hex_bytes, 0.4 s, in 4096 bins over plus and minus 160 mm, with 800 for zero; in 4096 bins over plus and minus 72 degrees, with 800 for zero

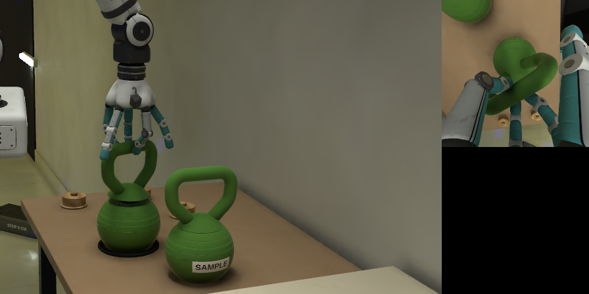R -182 376 1546, -1 100 0, -74 -1 67, 25, tips 0 -20 146, 96 -31 142, 13 16 146, -12 17 146, -89 -29 145. Base. Camera 605, 1 23 97, 100 -4 0

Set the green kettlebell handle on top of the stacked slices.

7FD80A81C8057FFB9FEFF800800800800800800800800800800800800800800800800800800
